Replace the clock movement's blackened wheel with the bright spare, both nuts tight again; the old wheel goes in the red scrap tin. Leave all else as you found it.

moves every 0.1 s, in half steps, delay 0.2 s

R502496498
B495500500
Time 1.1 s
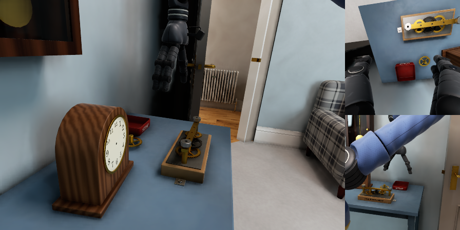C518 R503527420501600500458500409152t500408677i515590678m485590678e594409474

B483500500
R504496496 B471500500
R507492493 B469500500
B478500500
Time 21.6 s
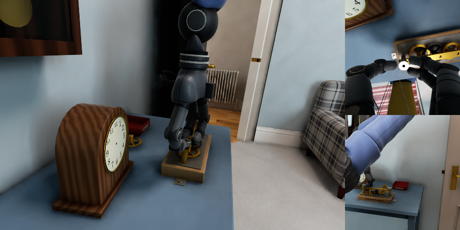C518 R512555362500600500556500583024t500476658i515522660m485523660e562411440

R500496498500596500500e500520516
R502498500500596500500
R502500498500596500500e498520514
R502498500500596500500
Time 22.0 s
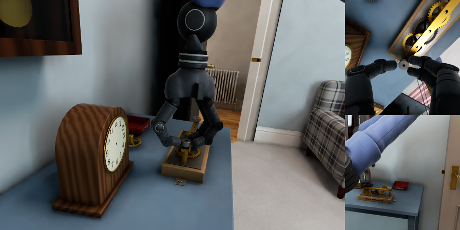C518 R512555362500600500597500524024t500476658i515522660m485523660e562415443

R502498500500598500500e500520514
R502498498500596502500
R502498498500596502500e497520512
R502498500500596500500
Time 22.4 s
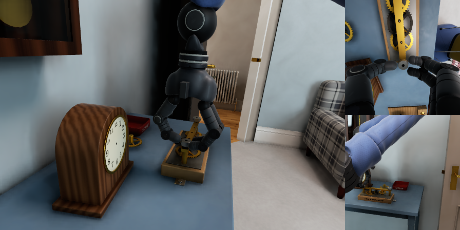C518 R512555363500600500588500452024t500476658i515522660m485523660e562419446

R502498500500598500500e499520512
R502498498500598500500
R504498496498596500500e499518512
R504498498500594500500e501508508
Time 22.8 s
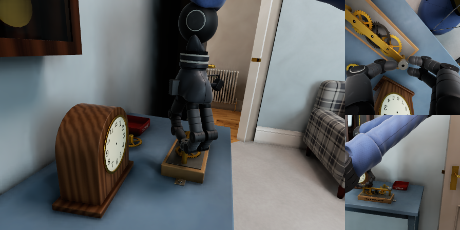C518 R512555363500600500533500406024t500476658i515522660m485523660e561423448

R504498498500592500500e502498500
R502498496500590500500
R502496496500592500500e499512508
R502498498500590500500
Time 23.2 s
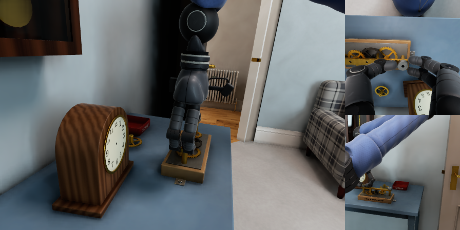C518 R513555363500600500463500407024t500476658i515522660m485523660e561424449

R502498496500590500500t500505500i500495500m500495500e500518514
R502498496500592500500
R502498496500586502500i500495500e499516510
R502498496500554502500t500498500i500495500m500495500
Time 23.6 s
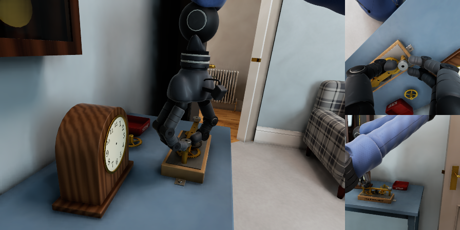C518 R513555362500600500412500452022t500477658i515522660m485522660e560427450

Ri500495500m500495500
Ri500495500m500501500
Ri500495500m500501500
Ri500498500
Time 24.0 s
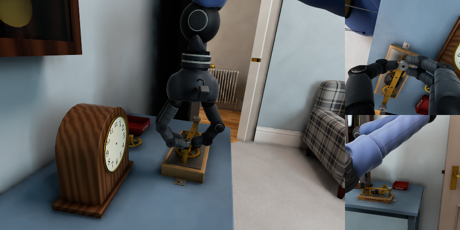C518 R513555362500600500400500492015t500478658i515515660m485517660e560429451

R502498498500478500500t500503499i500499499m500497499
R500498500500442500500t500506498i500497498m500495498e504494500
R500498500500416500500t500507497i500496497m500494497
R500496500500410500500t500505498m500495498e506488497
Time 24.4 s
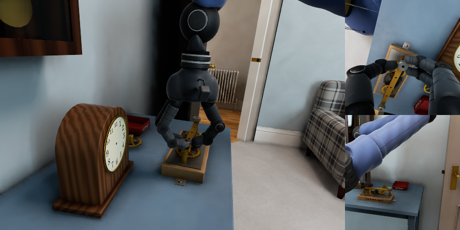C518 R513555362500600500401500486015t500478658i515513661m485518660e560429451

R500496500502408500500t500505498i500495498
R500496498502404500500t500505498m500495499e503486494
R498498498500406500500
R498498498500404500500e504486496
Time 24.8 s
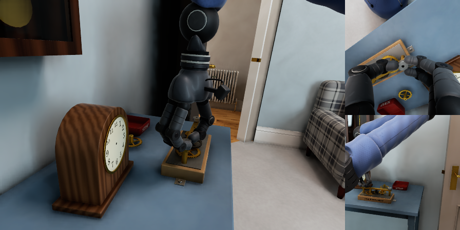C518 R513555363500600500431500427011t500480658i515513660m485515659e561425450

R498498498502404500500
R498498498502402500500e501484490
R498498496500404500500
R498498496500404500500e503486492
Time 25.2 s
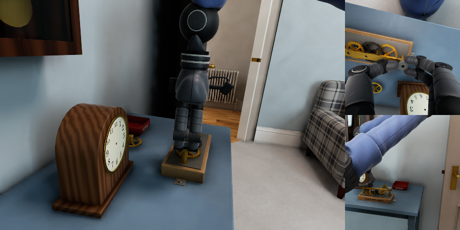C518 R513555363500600500497500400011t500480658i515512660m485514660e561422448

R498498496502404500500
R497498494502404500500
R497498494502404498500e499486488
R497498494502404500500
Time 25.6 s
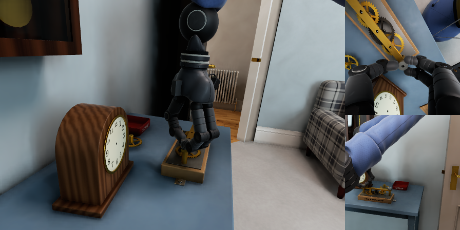C518 R512555363499600500565500424011t500480658i515512660m485514660e562418446

R497498492500404500500e500482486
R499498492500402500500e503482488
R499498492502402500500e498484484
R499498492502402500500e498486486
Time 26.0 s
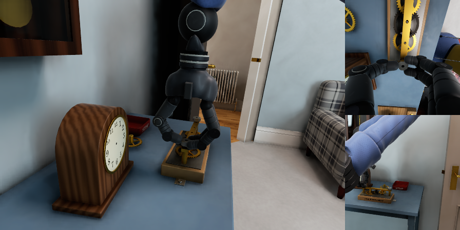C518 R512555363500600500599500486010t500481658i515513660m485514660e562414443

R501498492500404500500e501486488
R501498492500404500500e503484488
R503498492500404500500e503484488
R503498494502402500500e500486486
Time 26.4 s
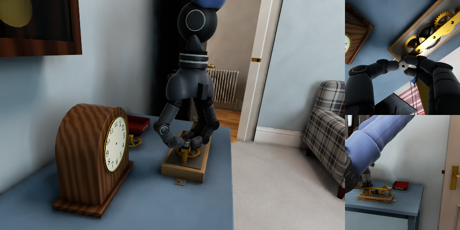C518 R512555363500600500582500557010t500481658i515513660m485515660e563410440

R503498494502402500500
R503498494500404500500e503484488
R504498496500404500500
R504498496502404500500
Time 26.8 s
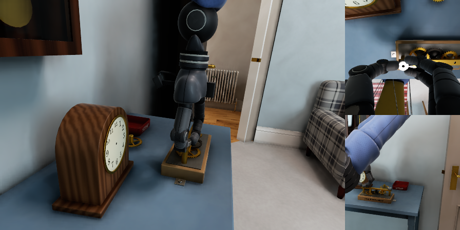C518 R512555362500600500522500597010t500481658i515513660m485515660e563406436

R504500496502404500500e500486484
R504500496500404500500
R504498498500402500500e504484485
R504498498500424500500t500502499i500497499m500498499
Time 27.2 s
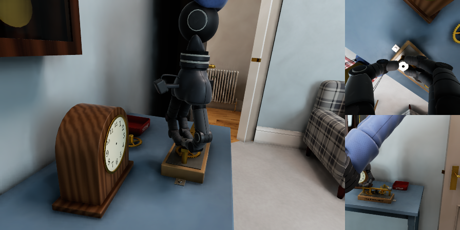C518 R512555362500600500452500588010t500481658i515513660m485515660e564402433

R504498496500462500500t500501500i500499500m500499500
R502498496500512500500t500499500i500502500m500501500
R502500496500560500500t500497500i500503500m500503500
R502500496500590500500t500496500i500504500m500504500e494520517
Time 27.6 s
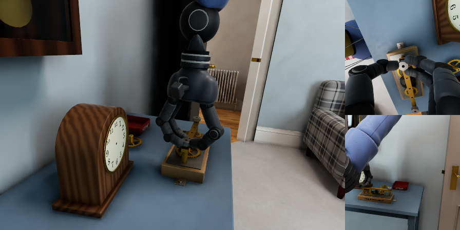C518 R513555362500600500414500551011t500481658i515513661m485516660e565399430

R500500498500598500500t500494501i500508500m500505500
R500498496500596500500t500497500i500508499m500505499e496520521
R500498498500598500500t500499500i500507499m500503499
R500498498500598500500t500501500i500502500m500501500e496522519
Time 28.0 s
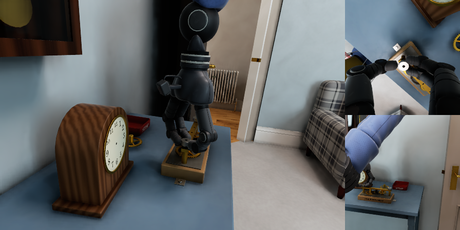C518 R512555362500600500456500590020t500477658i515518661m485520661e564402433

R500498498500598500500
R498496496500596502500i500499500e496520517
R498498498500596502500i500499500
R500498498500596500500e496522517
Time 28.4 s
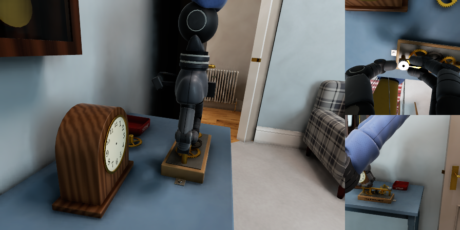C518 R512555362500600500528500596025t500476658i515523660m485523660e563407437

R500498500500596500500
R500498498500598500500e498520516
R502498498500596500500
R502498500500596500500e498520516
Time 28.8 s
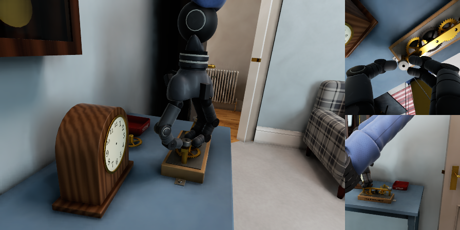C518 R512555362500600500585500553024t500476659i515523660m485523660e563411440

R500498500500596500500
R500498500500598500500e500520516
R502500500500596500500
R504498498500598502500e500520514
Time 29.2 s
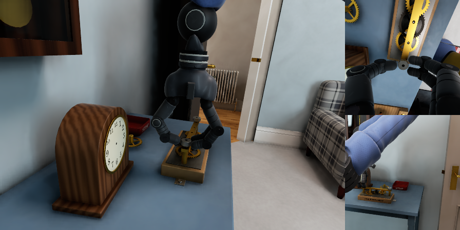C518 R512555362500600500598500482024t500476659i515523660m485523660e562415443

R502496498500598502500
R502498498500596500500e498520514
R502500498500596500500
R502498498500596500500e500518514
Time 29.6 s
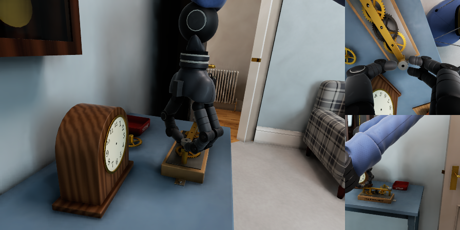C518 R512555363499600500561501421024t500476659i515523660m485523660e562418446

R504498498498596500500
R504498498500598500500e500520514
R504498498500594500500
R502498496500594500500e499516510
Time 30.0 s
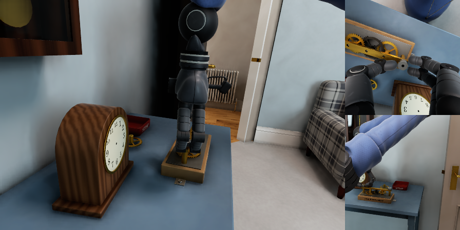C518 R512555363500600500492500400024t500476659i515523660m485523660e562422448

R502498496500594500500
R502496496500592500500t500501500i500498500m500498500e497518510
R502498496500592500500t500505500i500495500m500495500
R502498496500592500500m500495500e499518510
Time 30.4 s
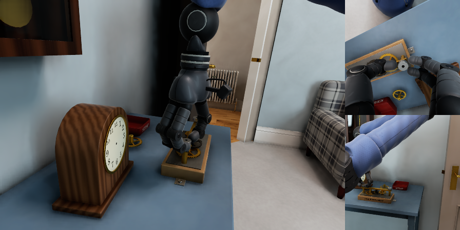C518 R513555363500600500428500430024t500476659i515523660m485523660e561426450

R502498496500574502500t500504500i500495500m500495500
R502498498500536502500t500498500i500495500m500495500
R500498498500510500500i500495500m500498500
Ri500495500m500500499
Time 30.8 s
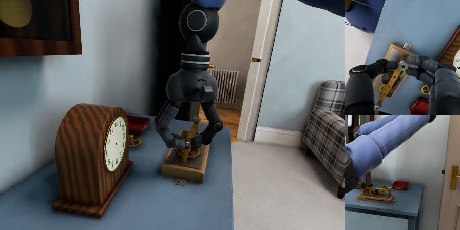C518 R513555362500600500401500488015t500480659i515518660m485518660e560429451

Rt500501499i500500499m500499499
R502498498500482500500t500504499i500499499m500497499
R502498498500446500500m500497499e504492500
R502498500500418500500t500503499
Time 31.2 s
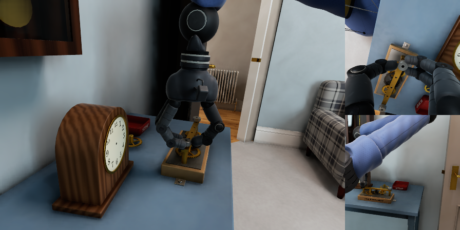C518 R513555362500600500400500492015t500478658i515514660m485517660e560429451

R502496500502408500500i500498499m500497499e504486496
R500498500502406500500t500503498i500497498
R500498498500404500500t500504498m500496498e504486496
R500498498500404500500i500496498m500496498
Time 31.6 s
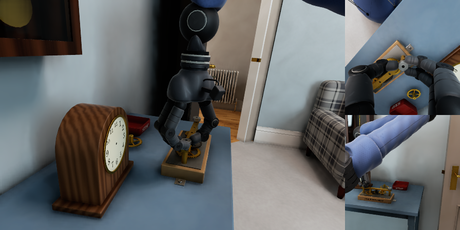C518 R513555363500600500418500443012t500480658i515514660m485516660e561427450

R500496498500404500500t500505498m500496498e503486494
R498496498502404500500t500506498i500495498m500495498
R498498496502404500500e501486492
R498498496500402500500
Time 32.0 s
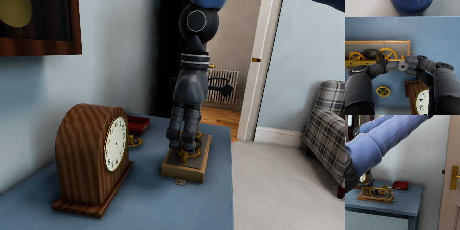C518 R513555363500600500477500403011t500481658i515514659m485515660e561423449

R498496496500404500500e503486494
R498496496502404500500
R499498494502404500500e501484488
R499498494500402500500
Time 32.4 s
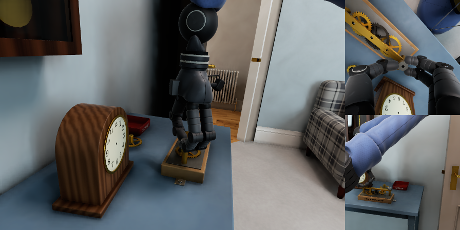C518 R512555363500600500548500412011t500481658i515513659m485514660e562420447

R499498494500402500500e503484490
R499498494502402500500
R499498492502404500500e498484486
R499498494500404500500e503484488
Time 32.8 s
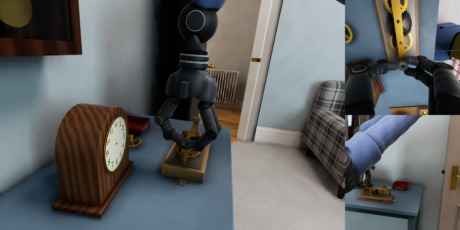C518 R512555363500600500594500467011t500481658i515514659m485514660e562415444

R501498494500402500500
R501498494502402500500
R501498494502404500500e500484486
R503498494500404500500
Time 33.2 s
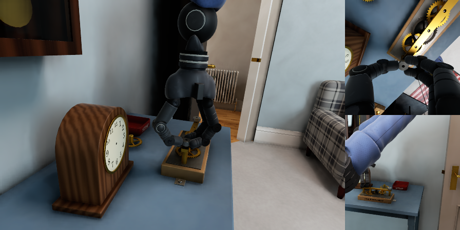C518 R512555362500600500592500539010t500481658i515514659m485514660e563411441

R503498494500402500500e503484488
R504498496502402500500
R503498494502404500500e500484486
R504498496500404500500
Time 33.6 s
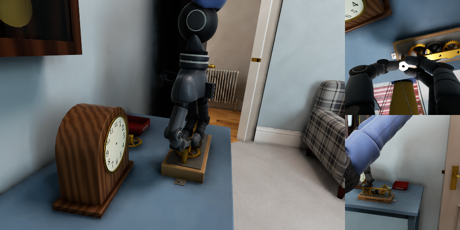C518 R512555362500600500542500591010t500482658i515514660m485515660e563407437

R504498496500402500500e503484488
R504498498502404500500
R504498498502402500500e502484484
R504498498500402500500
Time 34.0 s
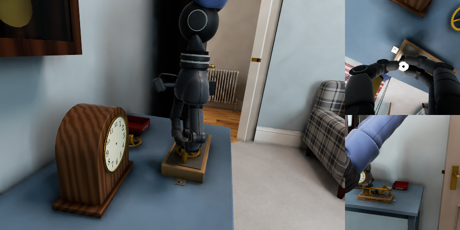C518 R512555362500600500471500596010t500482658i515514660m485515660e564403434

R502498498500422500500t500503499i500497499m500497499e503490490
R502498498500460500500t500501500i500499500m500499500
R502498496500508500500t500499500i500501500m500501500
R502500496500556500500t500497500i500503500m500503500
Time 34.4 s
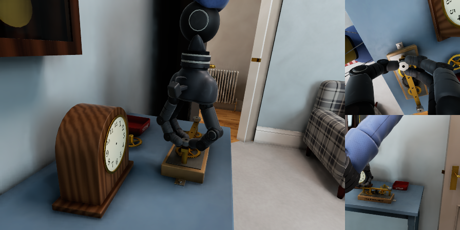C518 R513555362500600500417500555010t500482658i515514660m485515660e565399431

R500500496500586500500t500496500i500504500m500503500e494520515
R500500498500598500500t500495500i500507500m500505499
R500498496500598500500i500507500m500505499e494522519
R500496498500596500500t500499500
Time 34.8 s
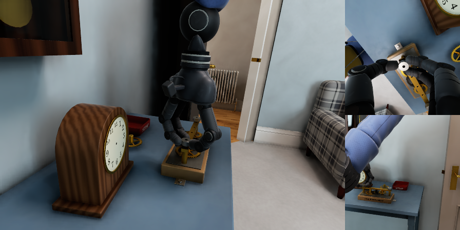C518 R513555362500600500438500579016t500479658i515517660m485519660e564401432

R500498498500598500500i500502500m500501500e496522519
R500498498500596500500i500499500
R498498496500596502500i500499500e496520517
R498498498500598502500
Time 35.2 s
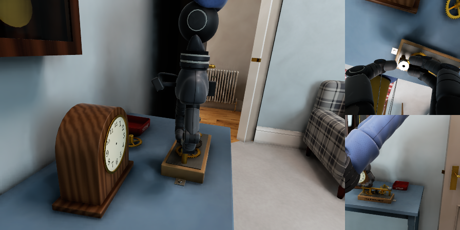C518 R513555362500600500508500600025t500476658i515523660m485523660e563405436

R500498498500596500500e496522517
R500498500500596500500
R500498500500596500500e498520516
R502498498500596500500
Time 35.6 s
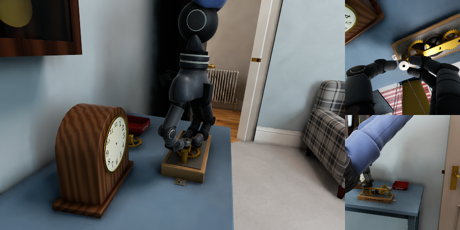C518 R512555362500600500573500569024t500476658i515522660m485522660e563410439

R502498498500596500500e498520516
R500498500500598500500
R500498500500598500500e500520516
R502498500500596500500
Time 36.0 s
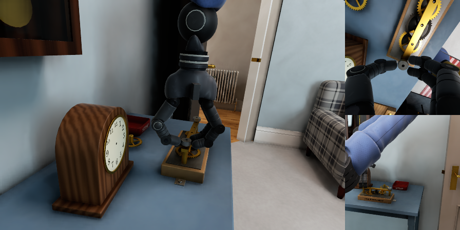C518 R512555362500600500600500502024t500476658i515522660m485522660e562414442

R502498498500596502500e500520514
R502498498500596502500
R504498498500594500500e498520514
R504498498500596500500
